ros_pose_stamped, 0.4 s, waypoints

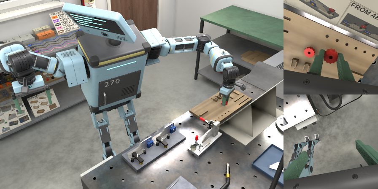R 336 -482 426, 0 0 -100, 0 -100 0, 110. L 402 549 85, 0 1 -100, 36 -93 -1, 29. Base. Camera 1329 -505 1125, -71 37 -59, 48 88 -2
right_pose: {position: {x: 0.3364, y: -0.4815, z: 0.4256}, orientation: {x: -1.000, y: 0.000, z: 0.000, w: 0.000}}
right_gripper: {position: 0.1100}
left_pose: {position: {x: 0.4019, y: 0.5490, z: 0.0853}, orientation: {x: -0.983, y: -0.183, z: -0.003, w: 0.003}}
left_gripper: {position: 0.0290}
base: {forward: 0.0000, left: 0.0000, turn_left: 0.000}

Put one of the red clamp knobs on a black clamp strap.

right_pose: {position: {x: 0.3366, y: -0.4817, z: 0.4255}, orientation: {x: -1.000, y: 0.000, z: 0.000, w: 0.001}}
left_pose: {position: {x: 0.4165, y: 0.4080, z: 0.1246}, orientation: {x: -0.946, y: -0.325, z: -0.002, w: 0.003}}
left_gripper: {position: 0.0003}
